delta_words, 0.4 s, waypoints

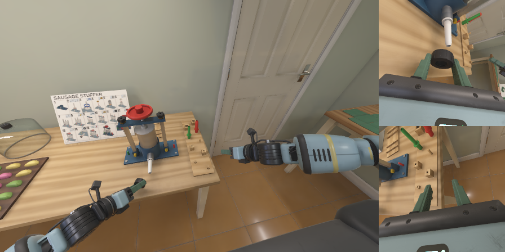R 188 491 395, -42 69 60, 91 26 33, 44. L -216 542 253, 45 46 77, 77 -64 -6, 44. Base. Head -12 40. Camera 1364, 0 64 77, 100 0 0

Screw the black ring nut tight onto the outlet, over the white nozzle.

R right 0 L right 35 down 8 away 23 tipaway 5 ccw 21 tipright 19 close 8 B500500500 E499500
